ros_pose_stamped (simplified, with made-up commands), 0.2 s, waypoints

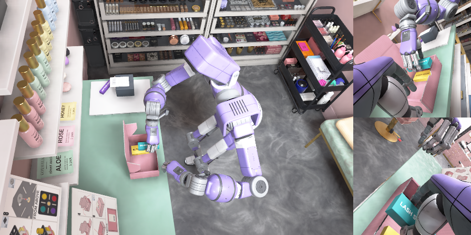R 449 102 928, 22 -2 -98, 6 100 -1, 35, tips 16 20 124, 21 70 126, 4 70 125, -13 68 122. L 389 286 979, 12 -22 -97, -46 85 -26, 30, tips 15 -25 124, 21 -69 125, 4 -70 125, -13 -70 122. Base. Camera 593 701 2180, -22 -49 -84, -96 28 8
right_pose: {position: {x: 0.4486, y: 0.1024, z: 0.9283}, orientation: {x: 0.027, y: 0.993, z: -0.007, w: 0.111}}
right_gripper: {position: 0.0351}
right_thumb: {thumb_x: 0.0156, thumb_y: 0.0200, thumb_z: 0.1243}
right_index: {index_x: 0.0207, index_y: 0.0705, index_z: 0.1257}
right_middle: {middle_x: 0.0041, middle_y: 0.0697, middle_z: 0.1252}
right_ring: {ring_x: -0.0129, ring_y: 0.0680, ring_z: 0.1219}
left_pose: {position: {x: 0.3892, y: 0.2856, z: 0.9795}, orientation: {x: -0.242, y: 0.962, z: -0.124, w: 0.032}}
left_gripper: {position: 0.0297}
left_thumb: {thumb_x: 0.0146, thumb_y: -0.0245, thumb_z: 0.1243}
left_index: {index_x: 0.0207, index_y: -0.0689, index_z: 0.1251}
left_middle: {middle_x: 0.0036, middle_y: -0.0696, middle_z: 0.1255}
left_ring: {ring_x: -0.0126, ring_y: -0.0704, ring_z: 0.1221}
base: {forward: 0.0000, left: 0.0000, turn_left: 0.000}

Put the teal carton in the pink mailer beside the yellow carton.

right_pose: {position: {x: 0.4771, y: 0.1363, z: 0.9165}, orientation: {x: 0.028, y: 0.993, z: -0.004, w: 0.114}}
right_gripper: {position: 0.0206}
right_thumb: {thumb_x: 0.0149, thumb_y: 0.0322, thumb_z: 0.1221}
right_index: {index_x: 0.0206, index_y: 0.0636, index_z: 0.1244}
right_middle: {middle_x: 0.0046, middle_y: 0.0672, middle_z: 0.1249}
right_ring: {ring_x: -0.0125, ring_y: 0.0661, ring_z: 0.1220}
left_pose: {position: {x: 0.3893, y: 0.2857, z: 0.9793}, orientation: {x: -0.242, y: 0.962, z: -0.125, w: 0.032}}
left_gripper: {position: 0.0302}
left_thumb: {thumb_x: 0.0149, thumb_y: -0.0238, thumb_z: 0.1240}
left_index: {index_x: 0.0206, index_y: -0.0691, index_z: 0.1251}
left_middle: {middle_x: 0.0035, middle_y: -0.0697, middle_z: 0.1255}
left_ring: {ring_x: -0.0131, ring_y: -0.0707, ring_z: 0.1214}
